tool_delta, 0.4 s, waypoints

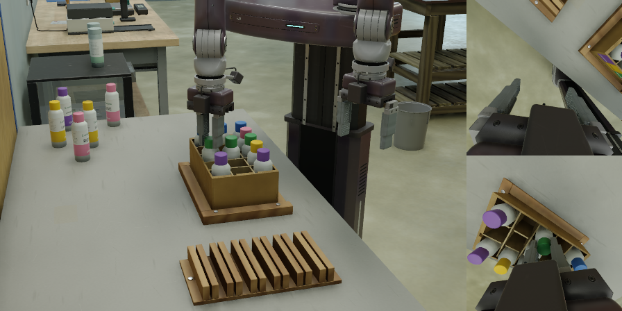R -52 494 1326, -1 100 -1, -86 0 51, 27. L 265 429 1179, 0 100 0, -68 0 74, 94. Base. Camera 625, 0 37 93, 100 0 0

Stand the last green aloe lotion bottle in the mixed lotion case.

R500500502500500500473 L500500500500500501500 B500500500
